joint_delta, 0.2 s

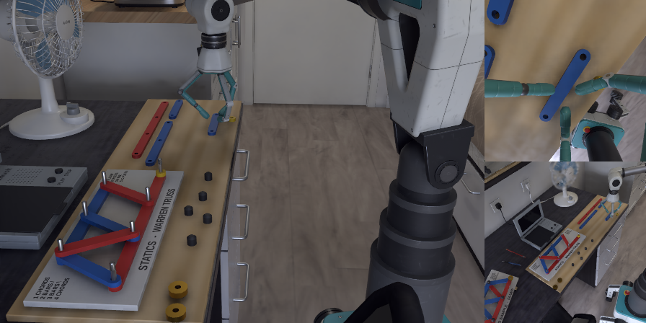R joints 117 101 -122 120 -100 82 35, 335 -434 11, 0 0 -100, -97 24 0, 31, tips 0 -22 168, 19 11 168, -19 11 167. Torso joints 256. Base. Camera 495 778 513, -16 -88 -44, -98 18 0

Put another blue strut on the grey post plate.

R488494488495492477503499t500500500i500500499m500500500 B500500500
